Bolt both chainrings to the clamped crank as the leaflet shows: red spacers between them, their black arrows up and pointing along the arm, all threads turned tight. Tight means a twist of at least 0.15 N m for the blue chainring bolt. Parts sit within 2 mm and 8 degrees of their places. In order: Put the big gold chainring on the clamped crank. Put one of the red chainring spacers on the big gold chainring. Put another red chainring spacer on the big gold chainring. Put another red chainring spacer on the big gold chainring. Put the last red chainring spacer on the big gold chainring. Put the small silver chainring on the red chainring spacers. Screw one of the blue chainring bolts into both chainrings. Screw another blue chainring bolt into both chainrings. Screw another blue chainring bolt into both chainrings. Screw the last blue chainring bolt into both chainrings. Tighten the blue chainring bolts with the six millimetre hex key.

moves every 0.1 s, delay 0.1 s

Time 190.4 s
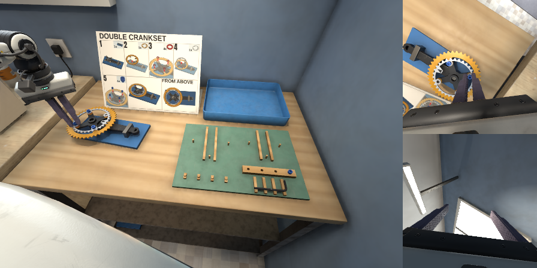C548 R535371306459468585516590541128e560465226 L390613363500600500409500459012e378539289 E522548

L501500499500510500500
hold
hold
L500500500
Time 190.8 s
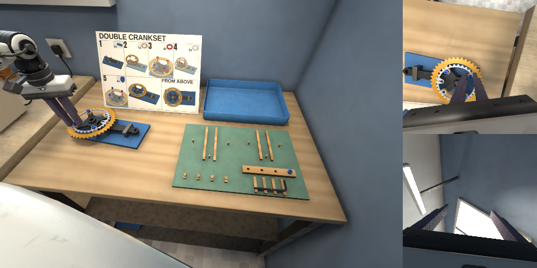C548 R535371306459468585515590541128e560465226 L390613363500600500401500485020e378540289 E522548

L500500500500496500500
L500500500500478500500
L500500500500458500500
L500500500500450500500
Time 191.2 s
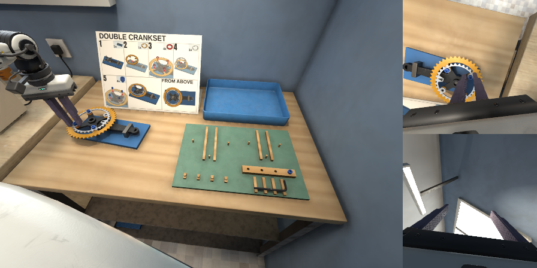C548 R535371306459468585515590541128e560465226 L390613363500600500405500470020e378540289 E522548

L499500500500449499500
L500500500500449499500
L500500500500449500500
L500500500500449500500
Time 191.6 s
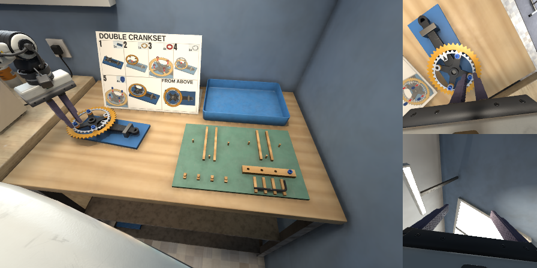C548 R535371306459468585515590541128e560465226 L390613363500600500453500412020e378540289 E522548

L500500500500449500500
L500500500500449500500
L500500500500449500500
L500500500500449500500
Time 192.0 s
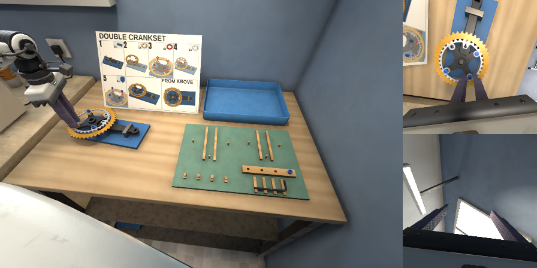C548 R535371306459468585515590541128e560465226 L390613363500600500530500404020e378540289 E522548

L500500500500449500500
L500500500500449500500
L500500500500449500500
L500500500500449500500
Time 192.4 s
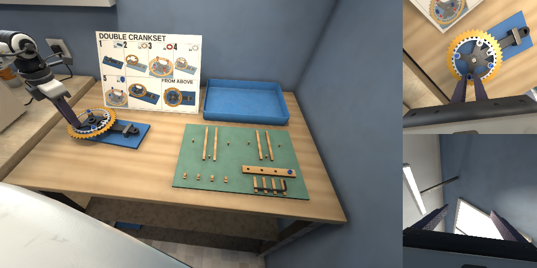C548 R535371306459468585515590541128e560465226 L390613363500600500584500445020e378540289 E522548

L500500500500449500500
L500500500500450500500
L500500500500450501500
L500500500500449501500
